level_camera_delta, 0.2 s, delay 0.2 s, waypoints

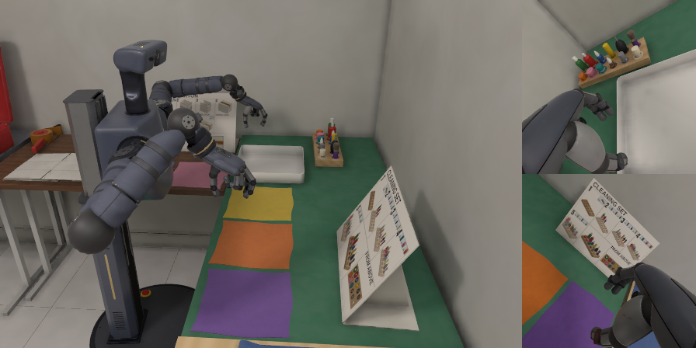R -80 529 952, -1 100 2, 100 1 3, 60, tips 15 10 124, 24 84 126, 7 85 125, -10 40 66, -22 39 59. L -33 661 1828, 1 100 -2, -95 0 -32, 59, tips 15 -10 125, 24 -84 125, 6 -84 125, -10 -40 66, -21 -40 59. Base. Camera 842, 0 45 89, 100 1 0

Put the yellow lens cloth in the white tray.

R553545559497498499499t500499500i500500499m500499500r500500501l500500501 L508508432496511499501t500500500i499500500m500500500r500500500l499500499 B500500500
